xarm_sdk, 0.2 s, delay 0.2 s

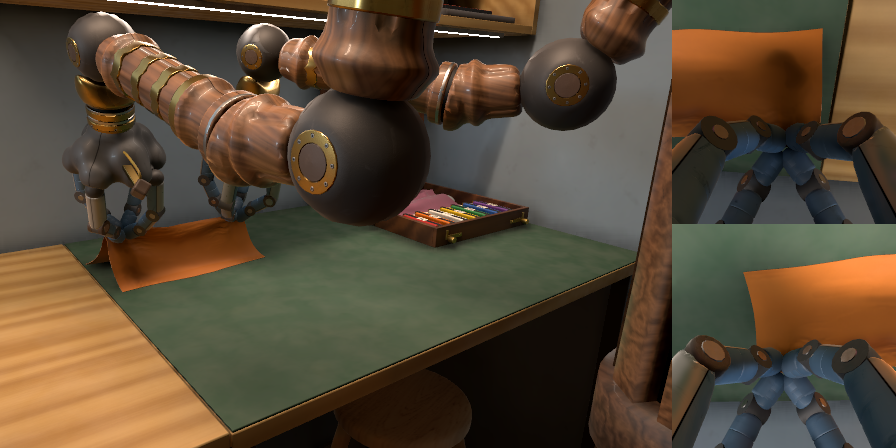R 657 201 77, 36 8 -93, 51 81 27, 6, tips 0 -14 175, 11 -1 174, 0 11 175, -12 0 174. L 625 384 77, 38 -5 -92, -74 59 -34, 8, tips 0 14 176, 11 1 175, -1 -13 175, -11 -1 175. Base. Camera -223 471 324, 85 -46 -28, -47 -88 3
right.set_servo_cartesian([657.3, 200.7, 77.5, 163.9, 14.3, 143.6])
right.set_gripper_position(25)
right.move_thumb(0.0, -14.1, 175.5)
right.move_index(10.7, -0.8, 173.9)
right.move_middle(0.0, 11.3, 174.7)
right.move_ring(-11.7, 0.3, 174.4)
left.set_servo_cartesian([624.8, 384.5, 76.8, -159.9, 10.7, -124.7])
left.set_gripper_position(34)
left.move_thumb(0.0, 14.4, 176.1)
left.move_index(11.1, 1.1, 175.0)
left.move_middle(-1.0, -13.1, 175.2)
left.move_ring(-11.2, -0.7, 174.6)
base.move(0.0, 0.0, 0.0)

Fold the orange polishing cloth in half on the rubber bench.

right.set_servo_cartesian([654.1, 199.6, 92.1, 158.5, 20.1, 141.6])
right.set_gripper_position(0)
right.move_thumb(0.0, -11.3, 173.8)
right.move_index(6.7, 0.2, 171.7)
right.move_middle(0.0, 6.6, 172.3)
right.move_ring(-7.1, -0.4, 172.0)
left.set_servo_cartesian([620.7, 383.8, 90.8, -153.7, 15.1, -123.5])
left.set_gripper_position(0)
left.move_thumb(0.0, 10.6, 173.7)
left.move_index(5.8, -0.2, 172.1)
left.move_middle(0.4, -7.4, 172.0)
left.move_ring(-6.7, 0.2, 172.2)
